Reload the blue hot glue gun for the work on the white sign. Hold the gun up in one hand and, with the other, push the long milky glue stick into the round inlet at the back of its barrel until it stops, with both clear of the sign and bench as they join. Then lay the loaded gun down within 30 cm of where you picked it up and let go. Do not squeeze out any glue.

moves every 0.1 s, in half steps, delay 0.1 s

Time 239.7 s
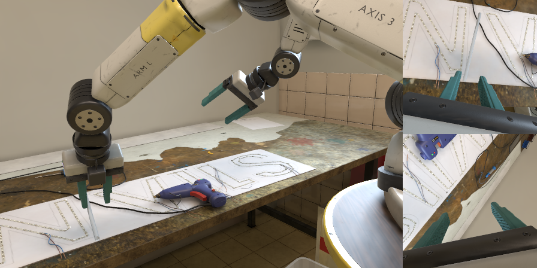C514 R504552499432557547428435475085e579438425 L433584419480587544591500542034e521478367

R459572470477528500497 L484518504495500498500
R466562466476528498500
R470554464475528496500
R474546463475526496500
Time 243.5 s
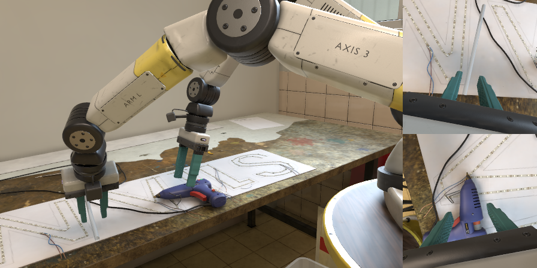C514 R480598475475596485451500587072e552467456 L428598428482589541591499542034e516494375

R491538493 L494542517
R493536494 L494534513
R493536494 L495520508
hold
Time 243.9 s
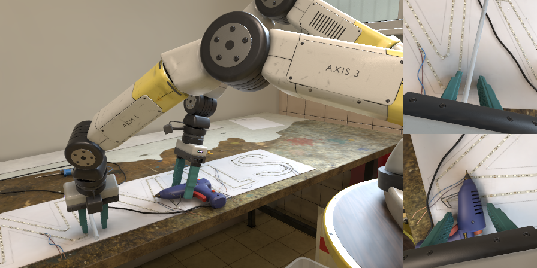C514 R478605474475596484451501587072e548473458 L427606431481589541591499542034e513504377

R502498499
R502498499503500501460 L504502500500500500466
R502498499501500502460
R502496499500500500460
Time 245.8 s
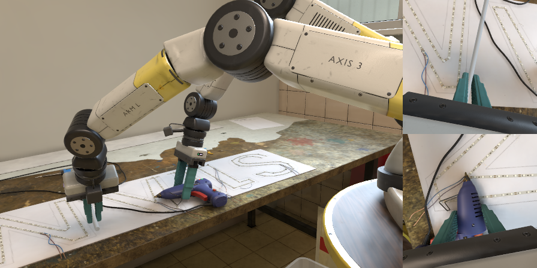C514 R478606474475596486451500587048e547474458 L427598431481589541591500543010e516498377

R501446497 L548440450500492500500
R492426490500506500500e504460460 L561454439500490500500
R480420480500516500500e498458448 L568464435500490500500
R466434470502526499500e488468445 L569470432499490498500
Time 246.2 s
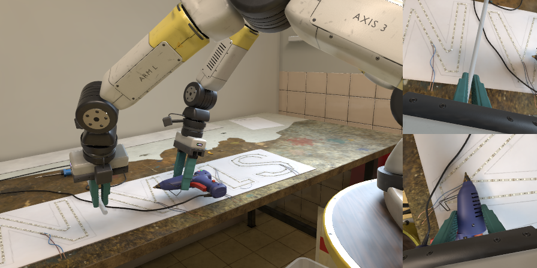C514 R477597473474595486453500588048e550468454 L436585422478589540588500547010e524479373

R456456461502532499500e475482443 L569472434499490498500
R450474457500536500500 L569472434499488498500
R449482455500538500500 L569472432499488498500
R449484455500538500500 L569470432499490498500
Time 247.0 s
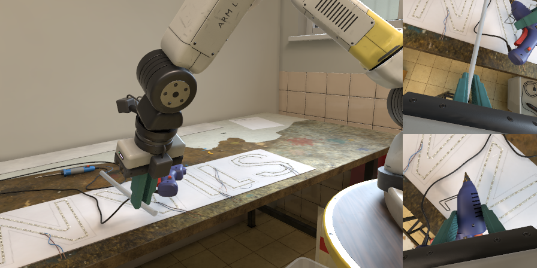C514 R457584457471596500499500600048e538462427 L464573395472589536579501561010e545448353

R449484455500538500500 L566472435500490500500
R451486454500538500500 L552476449500490500500
R449486455500538500500 L531482469499490498500
R449486455500538500500 L505494496499492498500
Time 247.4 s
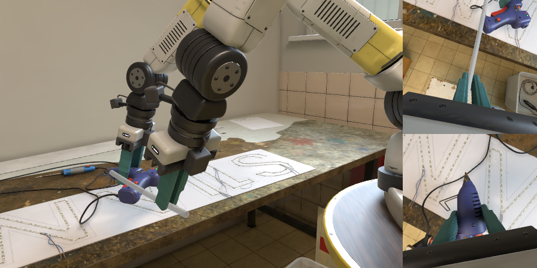C514 R446582447472596508528500596048e530467410 L478567381469589534574500567010e557440341

R452486456500536500500 L485502516
R453486458500536500500 L485502516
R456488461501534502500
R467490467501528502500
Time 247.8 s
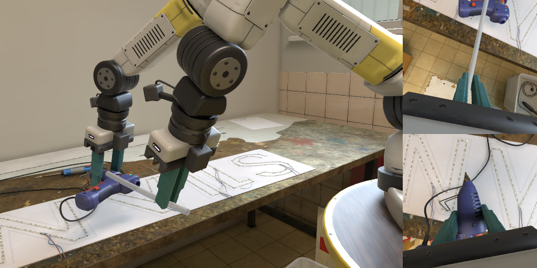C514 R434579438476596516554500584048e524475396 L478567381469589532571500570010e557440344

R478490476500518500500
R490494489498508501500
hold
R503496501
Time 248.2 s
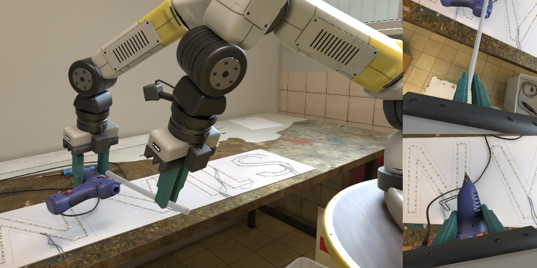C514 R427578431479596521568499573048e520481390 L478567381468589532571500570010e557440344

hold
L502500499
hold
hold
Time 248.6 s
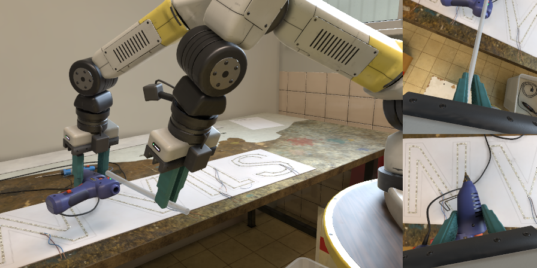C514 R427578431479596520568500573048e520481391 L478567381468589532571500570010e557440344

R503496503
hold
hold
hold
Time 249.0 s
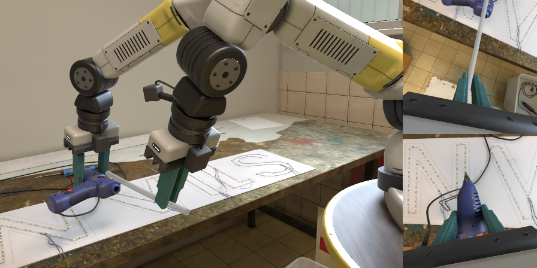C514 R427578432479596520568500573048e520481391 L478567381468589532571500570010e557440344

L518498485
L534500470
L537512467497500499500
L532528476
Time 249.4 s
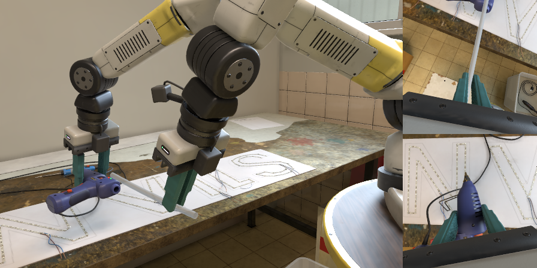C514 R427578432479596520568500573048e520481391 L483567377468589532571500570010e558439340

L522536490
R502498499 L511534500
L498520511
L490506514
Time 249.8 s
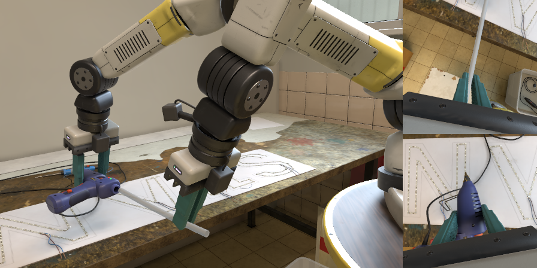C514 R427578432479596520568500573048e520481391 L486575376469590531571500570010e554440337

L490498514
L491498510
hold
L501498502
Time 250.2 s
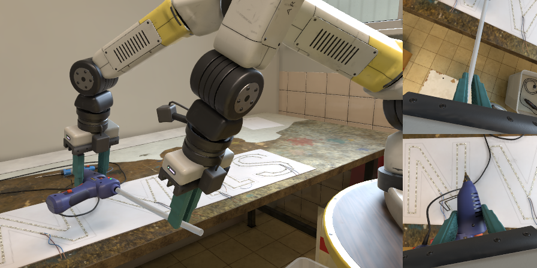C514 R427578432479596520568500573048e520481391 L483575378469590531571500570010e552441339

hold
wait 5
L501498502
hold
hold
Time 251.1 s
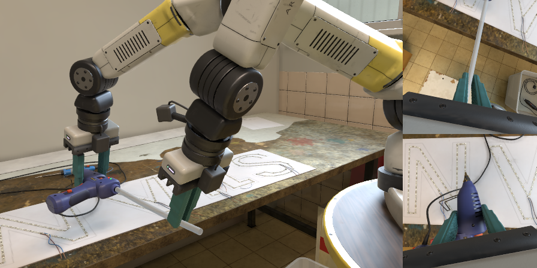C514 R427578432479596520568500573048e520481391 L483575379469590531571500570010e552441340

hold
L502502499
hold
L500502500
hold
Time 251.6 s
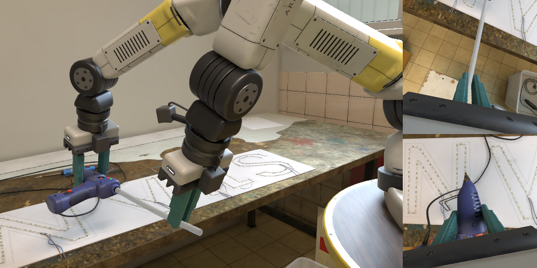C514 R427578432479596520568500573048e520481391 L483575379469590531571500570010e552441340

hold
hold
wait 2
Le490502491
hold
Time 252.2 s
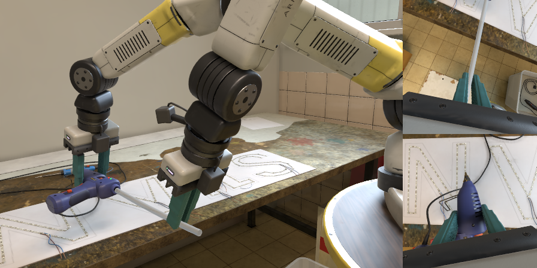C514 R427578432479596520568500573048e520481391 L483575379469590531571500570010e552442340

hold
L503496501
L501496502
L500498504
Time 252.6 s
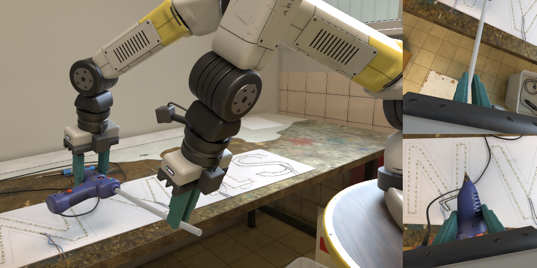C514 R427578432479596520568500573048e520481391 L483575379469590531571500570010e551442338

L498500505
L497500503
L497498503
L498498505
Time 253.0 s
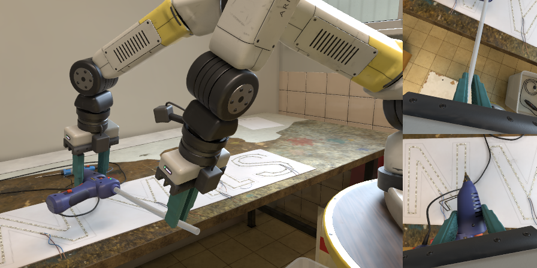C514 R427578432478596520568500573048e520481391 L482575380469590531571500570010e551442339

L496498506
L494498507
L494498507
L495498508
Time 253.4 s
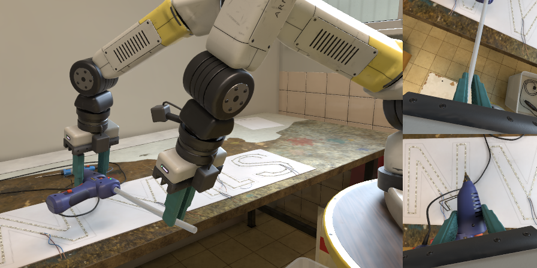C514 R427578432478596520568500573048e520481391 L481575381469590531571500570010e551442341

L493498509
L493498509
L493498509
L493498509
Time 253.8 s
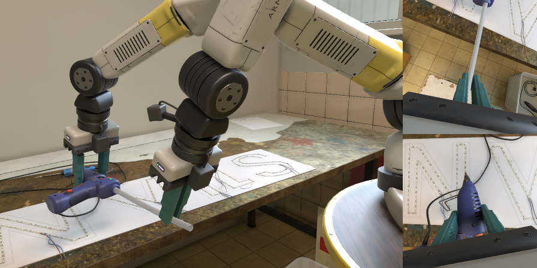C514 R427578432478596520568500573048e520481391 L479575383469590531571500570010e550443343

L494498507
L494498507
L493498509
L493500509
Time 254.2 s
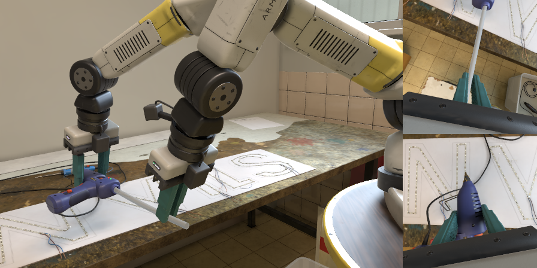C514 R427578432478596520568500573048e520481391 L477575384469590531571500570010e550444345

L495500508
L494498507
L492498507
L493498509
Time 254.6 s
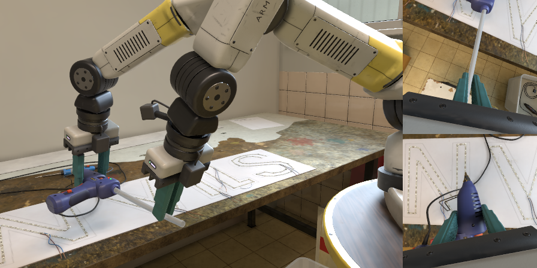C514 R427578432478595520568500573048e520481391 L476575386469590531571500570010e549444347

L495498508
L495498508
L492500507
L492500507
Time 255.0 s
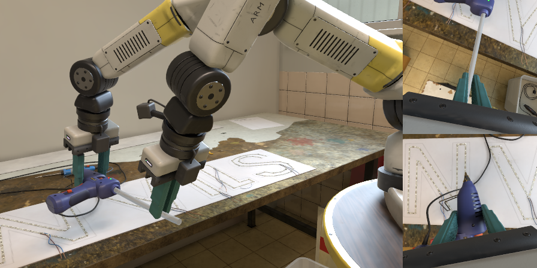C514 R427578432478595520568500573048e520481391 L474575388469590531571500570010e549445349

L494498507
L495498508500500500500
L493500509
L493500509
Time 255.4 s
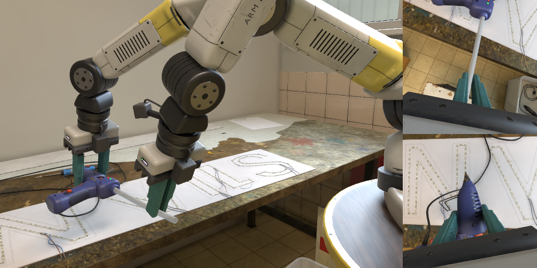C514 R427578432478595521568500573048e520481391 L472575390469590531571500570010e548446351

L491498510
R504496499500500500500 L504498499
R505498496
hold
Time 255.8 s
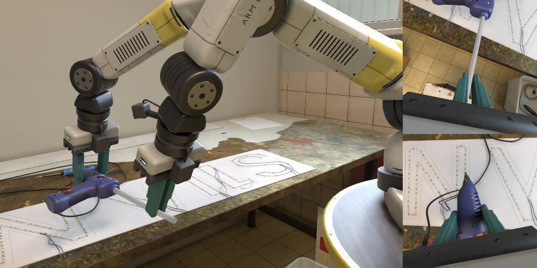C514 R427578433478595521569500573048e520481391 L472575390470590531571500570010e548447352

hold
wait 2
L502496499501500502524
hold
hold
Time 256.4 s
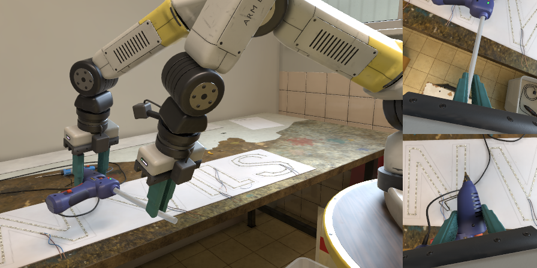C514 R427578433478595521569500573048e520481391 L472575390469590531571500570010e548446352

L500498500
hold
hold
L507488495
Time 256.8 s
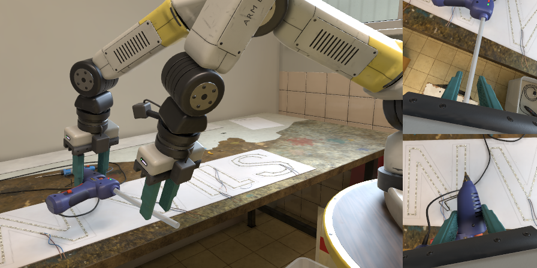C514 R427578433478595521568500573048e520481391 L472575390469590531571500570034e548446351

L513468489
R503498509498496501500 L525450480500500500508
R507504530498488501500 L540438470
R512510555498480501500 L551436464500500500521
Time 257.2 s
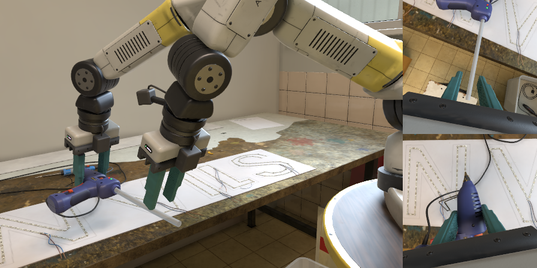C514 R427578433478595521568500574048e520481392 L474569387469590531571500570034e553443349

R516516573497472499500 L558444460
R516518584497468499500 L555458465499500498511
R515518588498466501500 L542470474
R518522589498466501500 L525482482
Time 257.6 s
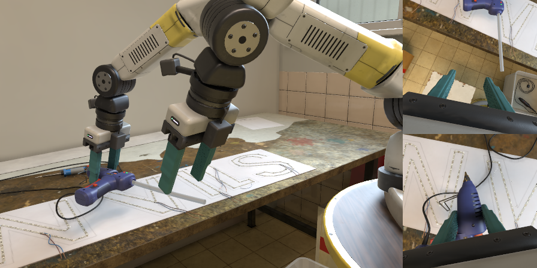C514 R430582451474596514549500587048e521480406 L487557379469590532571500570061e568435339

R518524589498466501500
R516536577498470501500 L504498499
R511558560498478501500
R509570535498486501500
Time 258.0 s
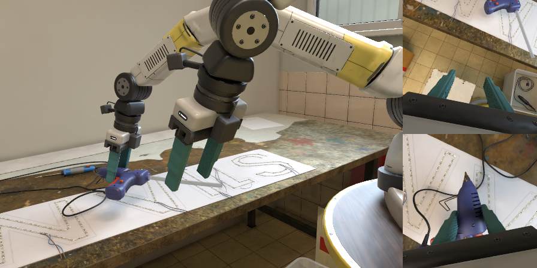C514 R433590469471595507527501596048e522483426 L489555377469590531571500570061e572434335

R505568513
R502552499
R503536497
R504520499
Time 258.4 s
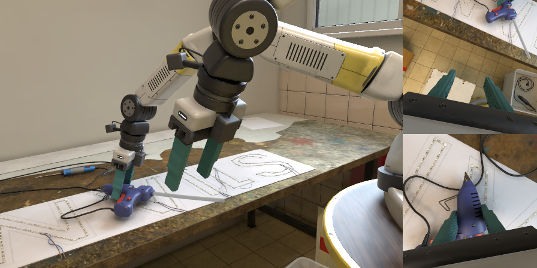C514 R433604472470595505523502597048e520492433 L489555377470590531571500570061e572434336

R504506499
hold
hold
R501498497500500500500
R501498497
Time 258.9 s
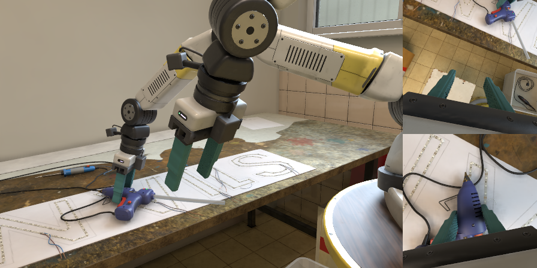C514 R433606472471596505523502597048e519494433 L489555377470590531571500570061e572434336

L503496497
hold
hold
hold
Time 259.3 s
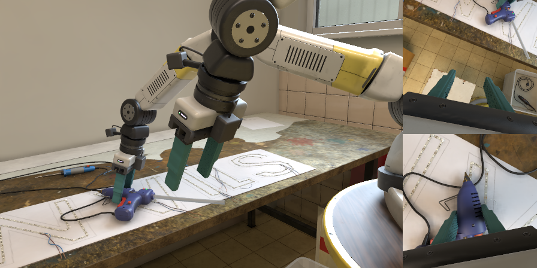C514 R433606472471596505523501597048e519494433 L489555377470590531571500570061e572434335

R502500499500500500523
hold
hold
hold
hold
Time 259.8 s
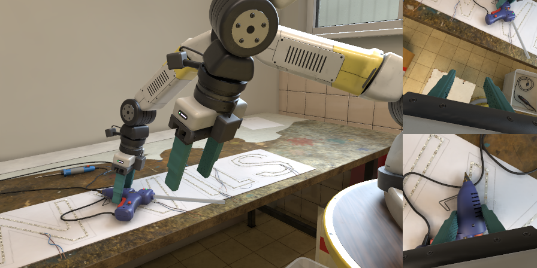C514 R433606472471596506523501597048e519494433 L489555377470590531571500570061e572434335

hold
hold
hold
R506484498
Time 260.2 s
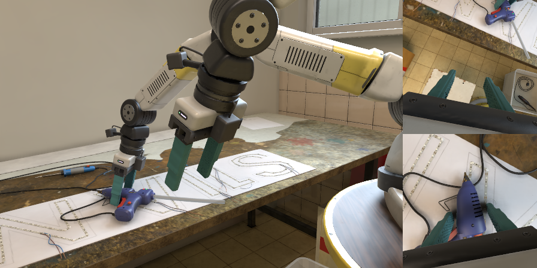C514 R433607472471596505523501597071e519495433 L489555377470590531571500570061e572434335

R513462495
R521442492501500502503
R527430492
R537424491500500500508e527440480
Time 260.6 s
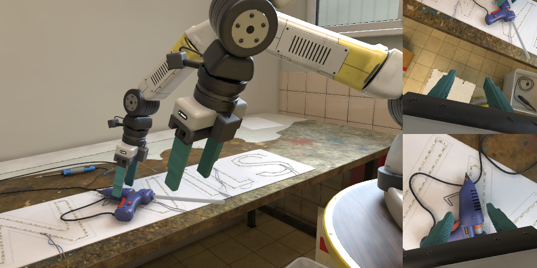C514 R436598471470595506523501597071e522488432 L489555377470590531571500570061e572434335

R546424485e532434477
R545432483499500498512
R538448488
R525470493
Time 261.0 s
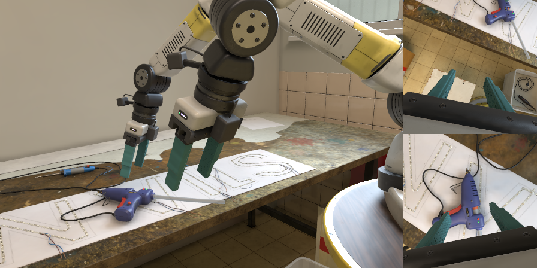C514 R445583469471595505523501597083e530473428 L489555377470590531571500570061e572434335

hold
R503496497
hold
hold
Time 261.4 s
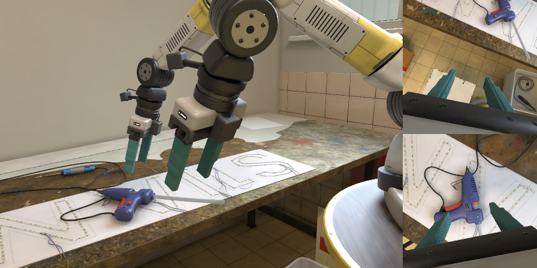C514 R447580468471596505523502597083e532469427 L489555377470590531571500570061e572434336

hold
hold
hold
R501498497
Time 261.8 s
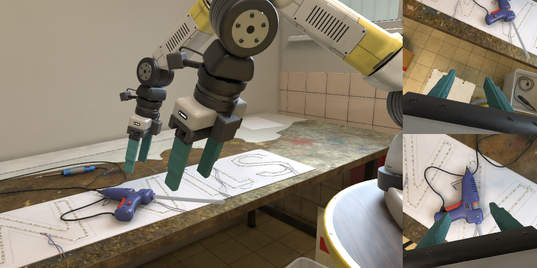C514 R447580468471596505523502597083e532469427 L489555377470590531571500570061e572434335

hold
hold
hold
hold
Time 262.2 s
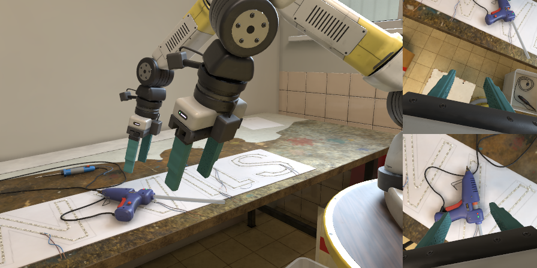C514 R447580468471596505523502597083e532469427 L489555377470590531571500570061e572434335

hold
hold
hold
hold
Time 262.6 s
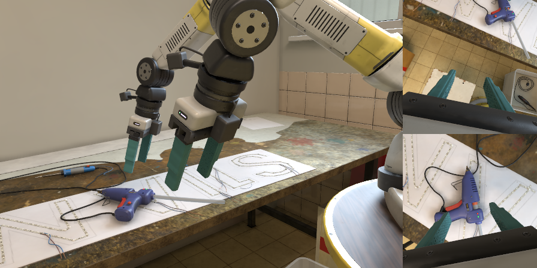C514 R447580468471596505523502597083e532469427 L489555377470590531571500570061e572434335

hold
hold
hold
hold
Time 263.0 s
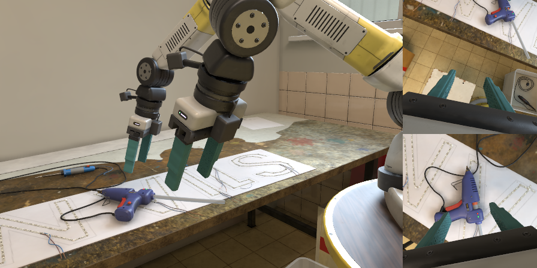C514 R447580468471596505523502597083e532469427 L489555377470590531571500570061e572434335

hold
hold
hold
hold
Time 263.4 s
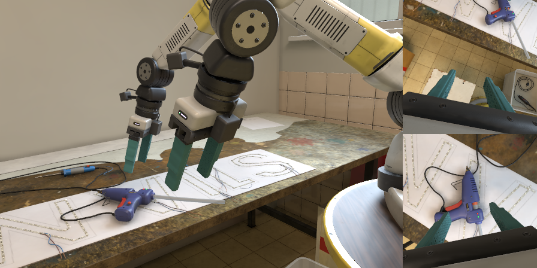C514 R447580468471596505523502597083e532469427 L489555377470590531571500570061e572434335

done
